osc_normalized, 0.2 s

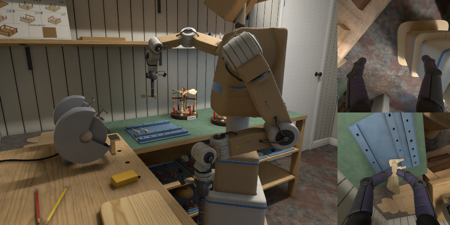R 494 -328 1032, 3 3 -100, -29 96 2, 5, tips 0 -10 145, 0 12 146. L 130 290 705, 0 0 -100, 0 -100 0, 126, tips 0 75 146, 0 -74 147. Base. Camera 85 1008 1263, 22 -95 -24, -98 -22 -1

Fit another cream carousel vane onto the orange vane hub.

[0.008, 0.013, 0.001, 0.000, 0.000, 0.000, 1.00, 0.000, 0.000, 0.000, 0.000, 0.000, 0.000, 0.004, 0.008, -0.004, -0.004, 0.003, 0.000, -1.00, 0.000, 0.000, 0.000, 0.000, 0.000, 0.000, -0.020, -0.027, -0.012]
